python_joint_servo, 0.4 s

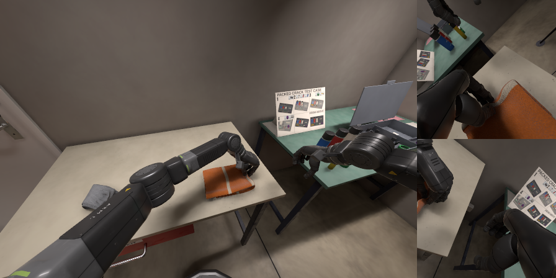R joints 80 84 -80 117 -112 57 -145, 441 -374 280, 1 0 -100, 100 9 1, 50, tips 15 14 124, 21 79 126, 4 79 125, -12 80 122, -28 82 110. L joints 70 -10 -72 48 80 -59 -37, 503 -195 171, 0 0 -100, -9 100 0, 4, tips 16 -34 124, 22 -53 126, 5 -53 126, -13 -52 122, -29 -52 109. Torso joints 305. Base. Camera 94 -4 713, 78 -1 -63, -2 -100 0
right.servo_j([1.396, 1.463, -1.397, 2.050, -1.957, 0.990, -2.538])
right.gripper.move(0.050)
right.move_thumb(0.015, 0.014, 0.124)
right.move_index(0.021, 0.079, 0.126)
right.move_middle(0.004, 0.079, 0.125)
right.move_ring(-0.012, 0.080, 0.122)
right.move_little(-0.028, 0.082, 0.110)
left.servo_j([1.213, -0.173, -1.257, 0.837, 1.402, -1.033, -0.639])
left.gripper.move(0.004)
left.move_thumb(0.016, -0.034, 0.124)
left.move_index(0.022, -0.053, 0.126)
left.move_middle(0.005, -0.053, 0.126)
left.move_ring(-0.013, -0.052, 0.122)
left.move_little(-0.029, -0.052, 0.109)
torso.move(0.305)
base.move(0.000, 0.000, 0.000)

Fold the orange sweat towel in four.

right.servo_j([1.397, 1.462, -1.396, 2.051, -1.957, 0.993, -2.538])
right.move_thumb(0.015, 0.014, 0.125)
right.move_little(-0.028, 0.082, 0.109)
left.servo_j([1.255, -0.190, -1.346, 0.796, 1.500, -0.985, -0.649])
left.gripper.move(0.047)
left.move_thumb(0.015, -0.013, 0.123)
left.move_index(0.020, -0.077, 0.124)
left.move_middle(0.004, -0.075, 0.125)
left.move_ring(-0.012, -0.075, 0.122)
left.move_little(-0.028, -0.076, 0.109)
